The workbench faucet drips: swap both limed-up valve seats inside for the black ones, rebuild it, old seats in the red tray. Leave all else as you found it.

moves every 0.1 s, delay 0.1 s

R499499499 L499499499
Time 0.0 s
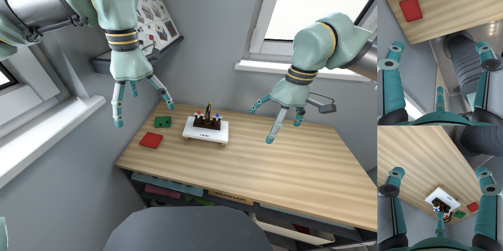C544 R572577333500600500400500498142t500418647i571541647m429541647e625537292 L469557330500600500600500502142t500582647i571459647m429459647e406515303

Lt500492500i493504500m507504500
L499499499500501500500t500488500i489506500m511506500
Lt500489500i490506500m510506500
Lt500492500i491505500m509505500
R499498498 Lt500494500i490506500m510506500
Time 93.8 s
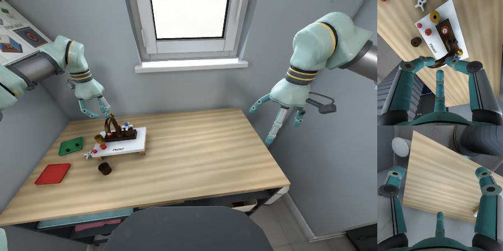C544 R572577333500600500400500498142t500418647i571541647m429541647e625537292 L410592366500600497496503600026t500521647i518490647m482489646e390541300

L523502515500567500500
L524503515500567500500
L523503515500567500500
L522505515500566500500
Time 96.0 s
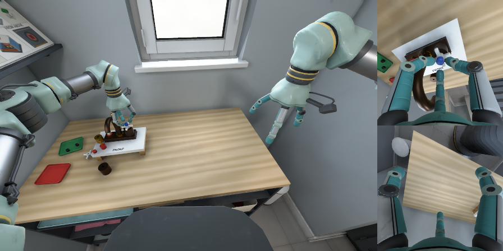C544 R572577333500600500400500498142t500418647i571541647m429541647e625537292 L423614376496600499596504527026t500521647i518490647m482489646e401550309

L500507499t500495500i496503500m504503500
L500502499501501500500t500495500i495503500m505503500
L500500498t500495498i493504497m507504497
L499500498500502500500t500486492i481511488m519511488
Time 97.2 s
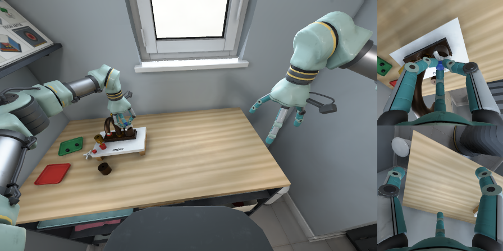C544 R572577333500600500400500498142t500418647i571541647m429541647e626537291 L423616376497600499597503524010t500513645i511494645m488493645e401550309

hold
hold
hold
hold
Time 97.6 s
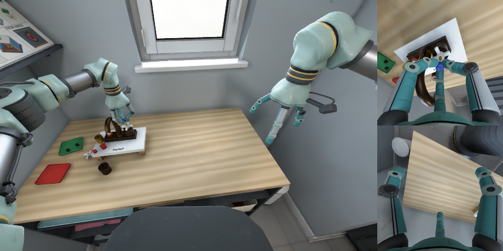C544 R572576333500600500400500498142t500418647i571541647m429541647e625537292 L423611376497600500597503524010t500513645i512494645m488492645e401548309

Li471514477m528518477
hold
hold
hold
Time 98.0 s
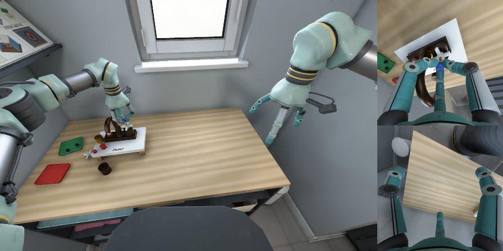C544 R572577333500600500400500498142t500418647i571541647m429541647e625537291 L423611376497600499597504524010t500513645i511494645m488493645e401547309

hold
L500499498
hold
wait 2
L506500491t500482490i475512483m525516482
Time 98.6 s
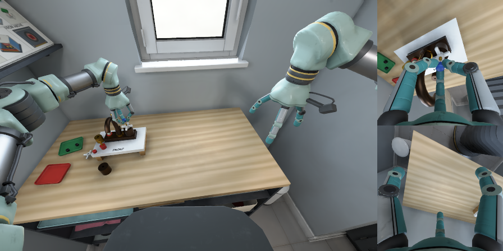C544 R572577333500600500400500498142t500418647i571541647m429541647e625537291 L423611376497600499597504524010t500513645i511494645m488493645e401547309

L513504484t500484492i478510486m522514485
L524510473t500486493i480509488m520513486
L532517465t500487493i482508489m520511487
L535529462t500487493i484507490m519510488
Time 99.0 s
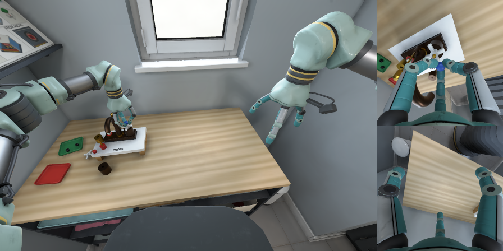C544 R572577333500600500400500498142t500418647i571541647m429541647e625537291 L429613370496600499597504524011t500514646i510493645m487494646e398549307

L534540463t500488494i485507491m518510489
L529549468i486507492m517509489
L524552474t500489494m517509490
L516547482
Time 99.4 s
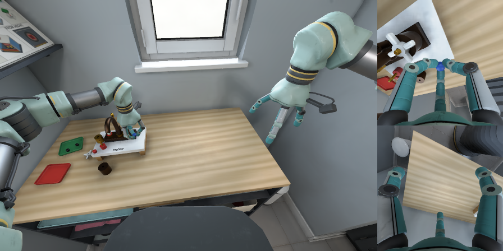C544 R572577333500600500400500498142t500418647i571541647m429541647e625537292 L438627360496600500597504524012t500514646i511493645m487493646e396557306

L510537488
L504523493i487507492
Li487506493
L500504498t500489495
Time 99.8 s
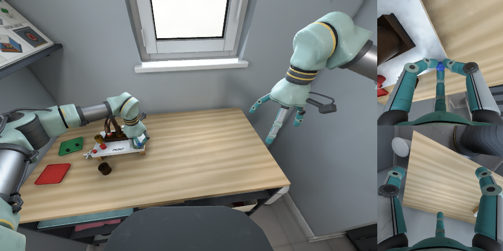C544 R572577333500600500400500498142t500418647i571541647m429541647e625537292 L441636357496600499597504524012t500514646i511493645m487493646e396562306

hold
hold
hold
hold
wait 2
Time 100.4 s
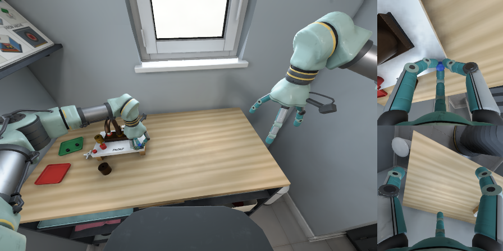C544 R572577333500600500400500498142t500418647i571541647m429541647e625537292 L441637358497600499597504524012t500514646i511493645m487493646e396563306

hold
L500499500
hold
hold
Lt499489494i488507493m516509490
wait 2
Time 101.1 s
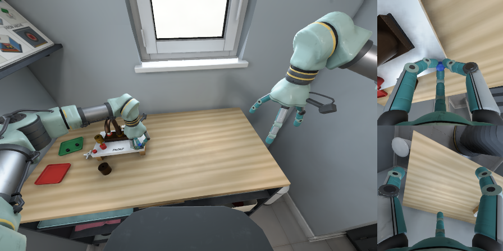C544 R572577333500600500400500498142t500418647i571541647m429541647e625537292 L441637358497600499597504524012t500514646i511494645m487493646e397563306

L499499498
L499500498t499492496i490505495m512507493
Lt500497499i497502499m504502498
L499500499500501500500t500501500i501500500m499500500
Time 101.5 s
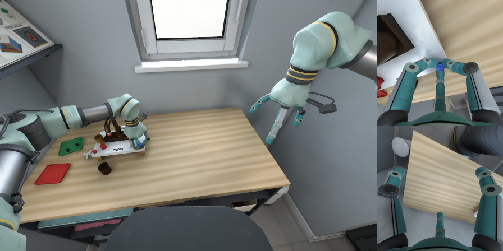C544 R572577333500600500400500498142t500418647i571541647m429541647e625537292 L441637358497600499597503524012t500514646i512494646m487493646e397563306

Lt500502500i502499500m498499500
L499500499500502500500t500504500i502499499m497499500
Lt500504500i502499499
L500498499500502500500i502499500m498499500
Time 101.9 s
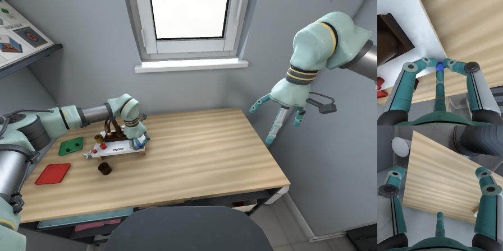C544 R572577333500600500400500498142t500418647i571541647m429541647e625537292 L440637358497600499597503523017t500516645i514492646m485491646e397563306

L500491499t500504501m498499500
L500482499
L500470499i502499500
L500462498i502498501
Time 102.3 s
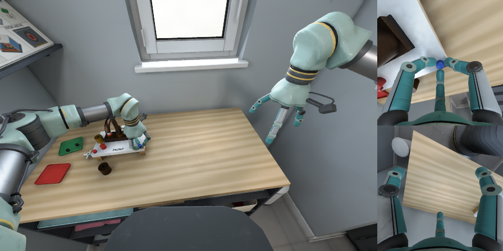C544 R572577333500600500400500498142t500418647i571541647m429541647e625537292 L440635358497600499598504521022t500520646i515491646m483491646e396561306

L500458498m499499501
L498456500t500505501i505497501m496497501
L489456510500501500500t500514500i512493500m488493500
L479458522500502501500t500515500i513493500m487492500
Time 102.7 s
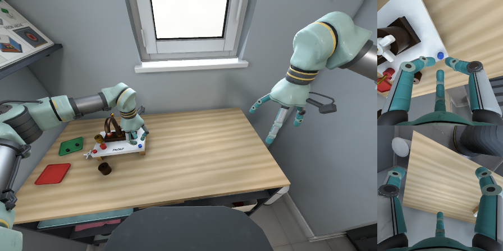C544 R572577333500600500400500498142t500418647i571541647m429541647e625537292 L440624358497600500598503521026t500521646i518490646m481490647e395555306

L466468537500503501500
L459479545500503501500i505497500
L460491543500503501500
L467499535
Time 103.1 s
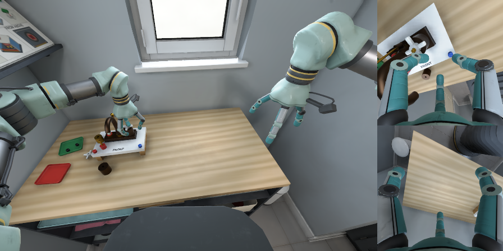C544 R572577333500600500400500498142t500418647i571541647m429541647e625537292 L432614367496600499598504519055t500536646i530483647m469482647e397548307

L479502522500502501500
hold
L495500503
hold
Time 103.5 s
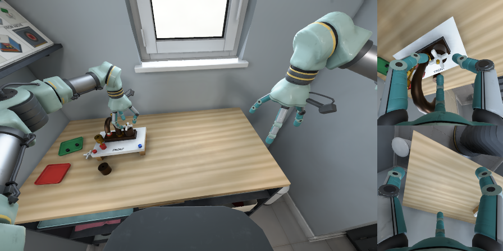C544 R572577333500600500400500498142t500418647i571541647m429541647e625537291 L424614376495600499598505517056t500536646i531482647m469482647e402548310

hold
hold
hold
L500506498
L499512498
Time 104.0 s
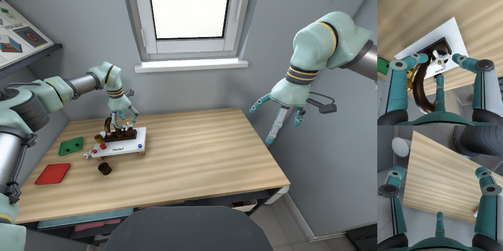C544 R572577333500600500400500498142t500418647i571541647m429541647e625537292 L424614376495600499598505517056t500536646i531482647m469482647e402548310

L499517497
L499517498t500497500i497502500m504502500
L499513498t500489500i491505500m510506500
Lt500497500i496503499m504503499
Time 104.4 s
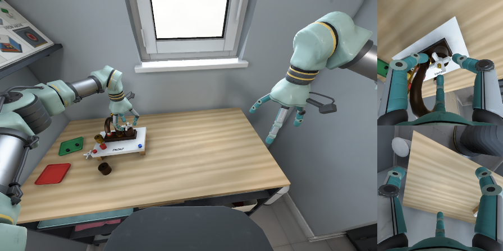C544 R572577333500600500400500498142t500418647i571541647m429541647e625537292 L424618376495600499598505517055t500535646i530482647m469482647e402551310

L500502498500501500500t500499500i498501500m502501500
Lt500498499i498501499m502501499
L500500498500502500500t500494498i494504498m507504498
Lt500492498i491505497m509505497
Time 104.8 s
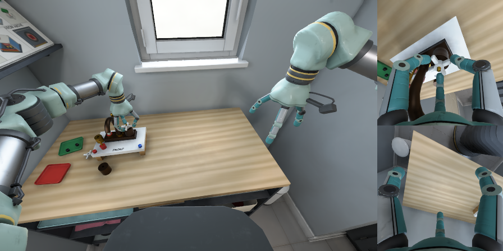C544 R572577333500600500400500498142t500418647i571541647m429541647e625537292 L424620376495600499599505516044t500531646i526485646m474485646e402552310

L500499499500502500500
L500497498i495504498
L500492498m504505499
L500485498500501500500t500493498m503505499
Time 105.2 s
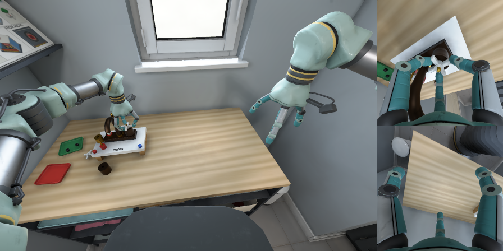C544 R572577333500600500400500498142t500418647i571541647m429541647e625537291 L424620376495600499599505514037t500530646i521486645m480486645e402552310

L499477498i498505499
L502473499i497504499m504504498
L512474499
L526481499
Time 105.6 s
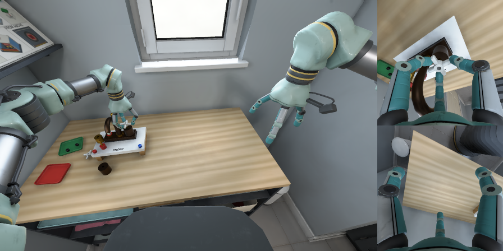C544 R572577333500600500400500498142t500418647i571541647m429541647e625537291 L424616376495600499599505514037t500530646i521486645m480486645e402549310

L538500500e522507512
L546522500
L547542500
L546553500
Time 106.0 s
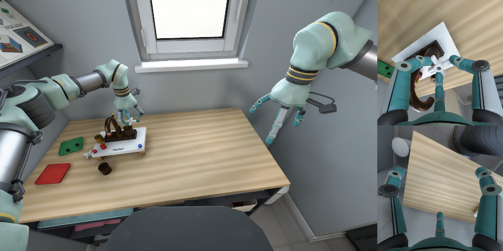C544 R572577333500600500400500498142t500418647i571541647m429541647e625537292 L434615377495600499599505514037t500529646i521486645m480486645e408551314

L542558500
L540561500
L534562499
L529562499
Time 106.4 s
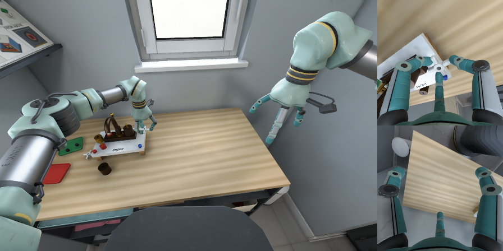C544 R572577333500600500400500498142t500418647i571541647m429541647e625537291 L447633377495600499599506514037t500529646i521486645m480486645e418562317

L521553499
L514541499
L508525498i496504498m502505498
hold
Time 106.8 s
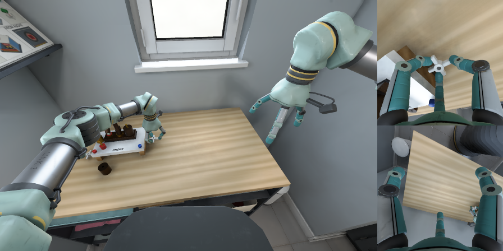C544 R572577333500600500400500498142t500418647i571541647m429541647e625537291 L454649377495600499599505514037t500529646i521486645m480486645e425572318

hold
hold
hold
hold
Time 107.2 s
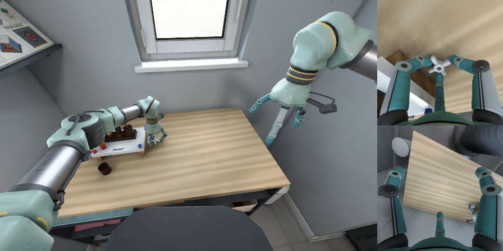C544 R572577333500600500400500498142t500418647i571541647m429541647e625537291 L455651377495600499599505514037t500530646i520486645m479486645e425573318

hold
L499503499501500498500
L498506499501500496500t500495499i497503499m503503499
L498506499501500495500t500498500i499501500m501501500
L498504498500501497500t500501500i501500500m499500500
Lt500502500i502499500m498499500
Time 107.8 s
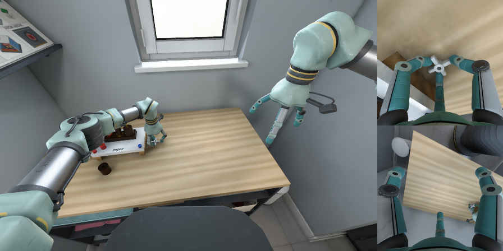C544 R572577333500600500400500498142t500418647i571541647m429541647e625537291 L455653377499600500599501513038t500530647i521485645m479486645e424574317

L499500498500502499500t500503500i503499500m497499500
Lt500504500i504498500m496498500
L499498498500502500500t500506500i508497501m493497501
L500491498t500507500m493498501
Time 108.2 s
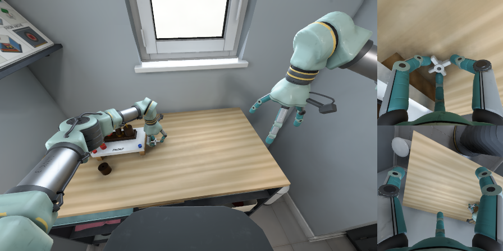C544 R572577333500600500400500498142t500418647i571541647m429541647e625537292 L455653377499600500599501512047t500533646i525483645m475484645e423574317

L499482499t500506501i506499501
L499470499t500501501
L498462498t500496500i500501500m500500501
L492455498500499500500t500497499i497502499m503502499
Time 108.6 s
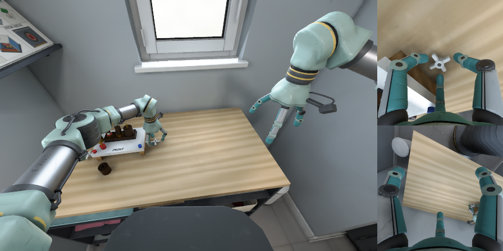C544 R572577333500600500400500498142t500418647i571541647m429541647e625537291 L455648377499600500599501511056t500538647i530482646m470483646e422572317

L483450497500497500500t500494498i492505498m508505498
L470449497500495500500t500498500i499501500m502501500
L460450497500493501500t500496499i497502499m504502499
L453451497500492501500t500501501i504498501m496497501
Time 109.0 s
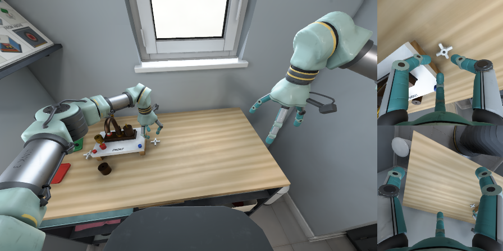C544 R572577333500600500400500498142t500418647i571541647m429541647e625537291 L449634377499600500599501514046t500533646i526485645m474485646e417563317

L450454496500492501500m496498501
L447461496500491501500
L447472496500491501500
L453484497500492501500i501499501
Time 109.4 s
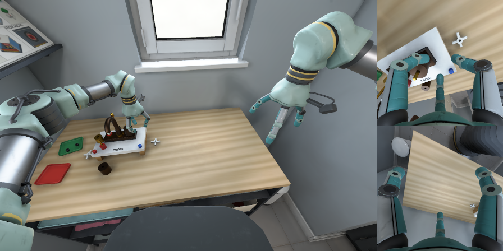C544 R572576333500600500400500498142t500418647i571541647m429541647e625537292 L433620377498600500597502524051t500534646i529484646m471483646e405553312

L462493497500494501500
L476498497500496501500
hold
hold
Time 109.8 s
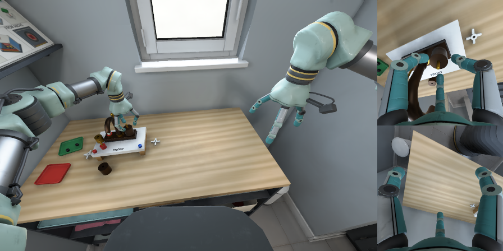C544 R572576333500600500400500498142t500418647i571541647m429541647e625537292 L423619376497600500596503529052t500534646i530483647m471483647e401552310

hold
hold
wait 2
L500506498
L500513498
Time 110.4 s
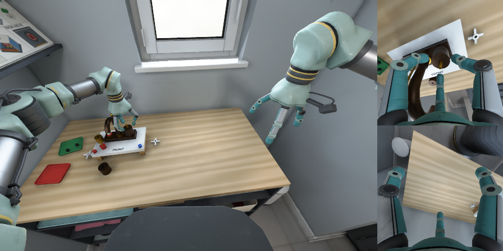C544 R572576333500600500400500498142t500418647i571541647m429541647e625537292 L423619376496600500596503529052t500534646i530483647m471483647e401552309

L500518498
L500518498t500496500i496502500m504502500
L500512499t500495500i495503500
L500507498500501500500t500495500i495503500m504502500
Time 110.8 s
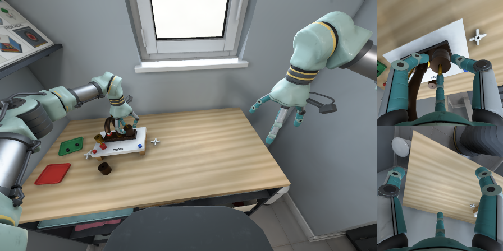C544 R572577333500600500400500498142t500418647i571541647m429541647e625537291 L423624376496600500596504529046t500531646i527484647m473485647e401555310

Lt500495500i495503500m504502500
L500500498500502500500t500496499i495503498m505503498
Lt500492497i489506495m511506496
L500498498500502500500t500488495i484509492m516510493e504504502
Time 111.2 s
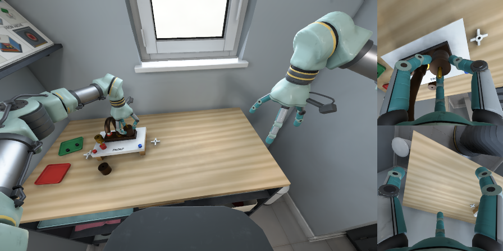C544 R572576333500600500400500498142t500418647i571541647m429541647e625537292 L423625376496600500596504528040t500528646i524486646m476486646e401555310

L500491499e503500501
L500481499e503493501
L500469499i486508494e503486502
L500458498
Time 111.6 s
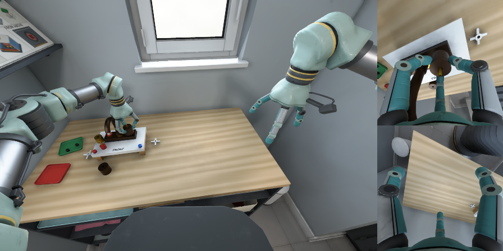C544 R572577333500600500400500498142t500418647i571541647m429541647e625537291 L423622376496600499596504527038t500527646i523487646m476486646e401554309

L500452498
L502452497
L514462492
L529477487
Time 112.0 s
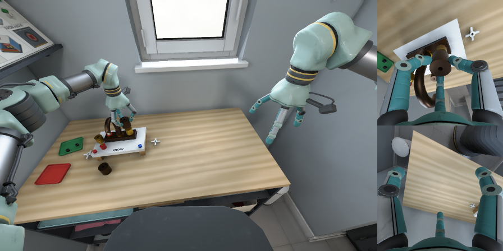C544 R572577333500600500400500498142t500418647i571541647m429541647e625537292 L424608376497600500596503527038t500527646i523487646m476486646e401546309

L541503483
L546525481
L547543480
L547552480
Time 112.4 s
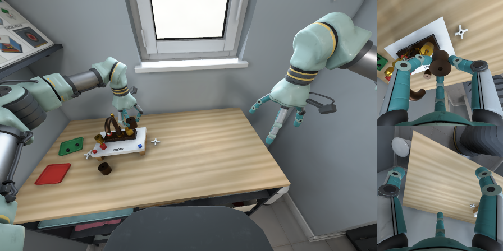C544 R572577333500600500400500498142t500418647i571541647m429541647e625537292 L436612371496600500596504527038t500527646i523487646m476486646e402549310

L546556480
L544557481
L540559483
L535558485
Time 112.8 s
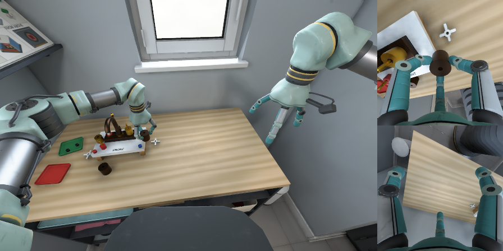C544 R572577333500600500400500498142t500418647i571541647m429541647e625537291 L450630366496600499596504527038t500527646i523487646m476486646e407559312

L527551488
L520539490
L512524493
hold
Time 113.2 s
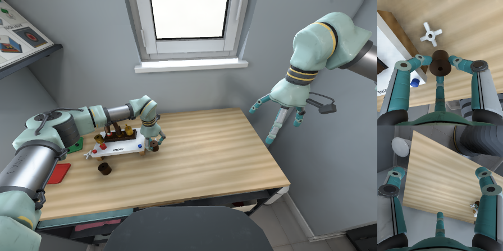C544 R572577333500600500400500498142t500418647i571541647m429541647e625537291 L457643363496600499596504527038t500527646i523487646m476486646e410567313

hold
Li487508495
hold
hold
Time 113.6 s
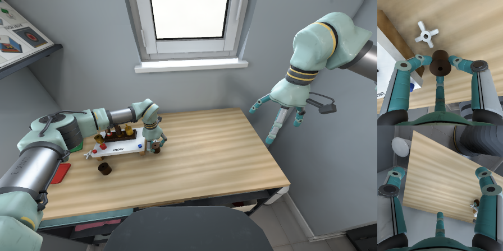C544 R572577333500600500400500498142t500418647i571541647m429541647e625537292 L458645362496600500596504527038t500527646i523487646m476486646e412569314

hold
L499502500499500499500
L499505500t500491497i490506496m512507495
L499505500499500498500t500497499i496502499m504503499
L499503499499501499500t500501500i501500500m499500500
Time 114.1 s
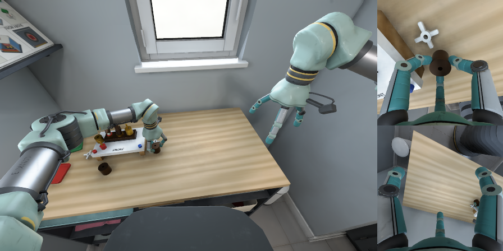C544 R572577333500600500400500498142t500418647i571541647m429541647e625537292 L458646363497600499596503527038t500527646i523487646m476486646e412570314

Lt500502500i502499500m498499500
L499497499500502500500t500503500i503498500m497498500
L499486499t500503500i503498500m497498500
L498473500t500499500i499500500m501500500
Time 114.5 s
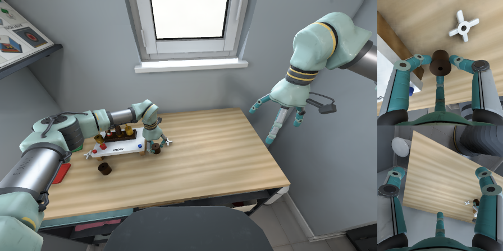C544 R572577333500600500400500498142t500418647i571541647m429541647e625537292 L458647363498600498597503526045t500531646i526485646m473485646e412570314

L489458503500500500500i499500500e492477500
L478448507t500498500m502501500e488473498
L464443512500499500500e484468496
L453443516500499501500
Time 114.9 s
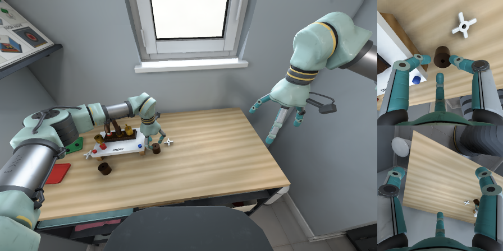C544 R572577333500600500400500498142t500418647i571541647m429541647e625537291 L454635364498600498597503525043t500529646i525485646m474485646e408562313

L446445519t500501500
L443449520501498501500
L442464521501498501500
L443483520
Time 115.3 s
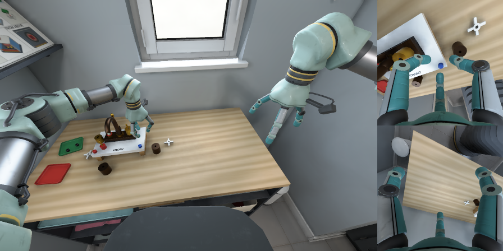C544 R572577333500600500400500498142t500418647i571541647m429541647e625537292 L439619370497600499596503527044t500530646i525485646m474485646e403552310

L452503516
L464515511
L479515506
L490510502501500501500
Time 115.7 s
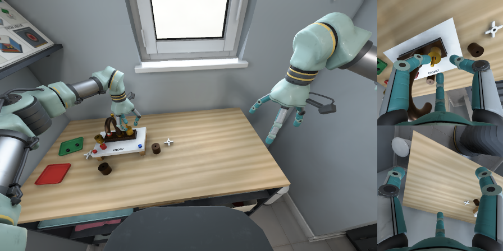C544 R572577333500600500400500498142t500418647i571541647m429541647e625537292 L425619375497600499596504528044t500530646i525485646m475485646e402553310

hold
hold
hold
hold
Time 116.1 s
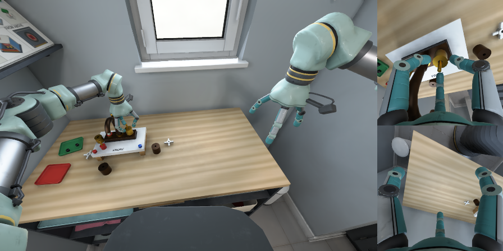C544 R572577333500600500400500498142t500418647i571541647m429541647e625537292 L423621376496600500596504527044t500530646i525485646m475485646e401554310

hold
L499504499
L500510499
L500514498
L500515498500502500500
